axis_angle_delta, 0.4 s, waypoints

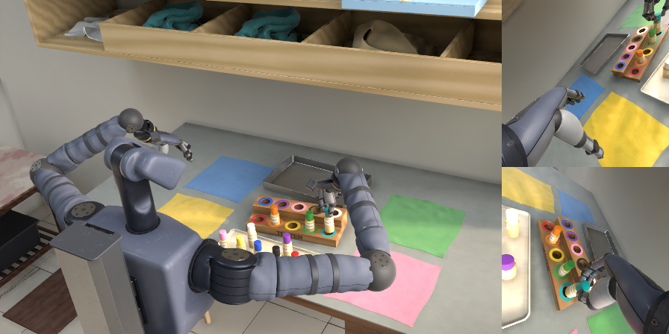R 577 -217 112, 0 1 -100, 64 77 1, 15, tips 15 30 124, 24 59 125, 6 62 125, -10 43 56, -22 41 51. L 470 260 222, 0 0 -100, -94 34 0, 96, tips 15 12 123, 21 -106 124, 4 -106 125, -13 -107 122, -28 -104 102. Base. Camera -686 -818 1128, 71 48 -52, 51 -85 -10

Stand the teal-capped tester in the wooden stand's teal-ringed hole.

right position: -0.1 0.3 -0.2; gripper: 0.0; thumb: 0.0 0.9 -0.2; index: -0.1 -0.5 -0.2; middle: 0.0 -0.5 -0.2; ring: -0.1 0.0 0.0; little: 0.0 0.0 0.0
left position: 0.0 0.0 0.0
